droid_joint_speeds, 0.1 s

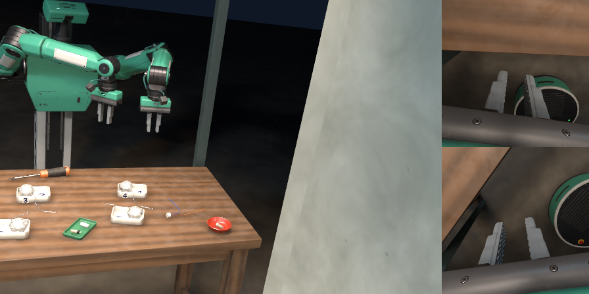R joints 119 -2 -116 59 -51 85 98, 664 64 175, -1 0 -100, -72 -70 1, 27. L joints 117 17 -125 50 -54 89 10, 770 223 173, -1 1 -100, -24 -97 0, 22. Torso joints 461. Base. Camera 2351 -395 787, -80 47 -36, 45 88 15

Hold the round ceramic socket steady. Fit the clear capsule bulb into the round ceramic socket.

[0.01, -0.15, -0.19, -0.12, 0.22, -0.10, 1.35, 0.76, -0.23, -0.08, 0.29, -0.27, -0.26, 0.11, 0.85, 0.80, -0.006, 0.000, 0.000, 0.00]
